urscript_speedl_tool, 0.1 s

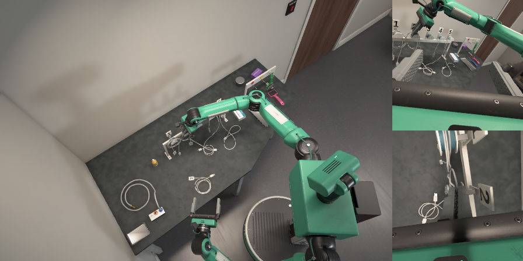R -168 1500 798, -36 93 2, -56 -23 80, 3. L -30 1311 311, 13 7 99, 96 -26 -11, 110. Camera 2578, -5 88 47, 100 6 0

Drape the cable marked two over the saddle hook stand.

speedl(in_tool([0.000, 0.000, 0.000, 0.00, 0.00, 0.00]), a=5) # right
rq_move(224) # right
speedl(in_tool([0.000, 0.000, 0.000, 0.00, 0.00, 0.00]), a=5) # left
rq_move(0) # left
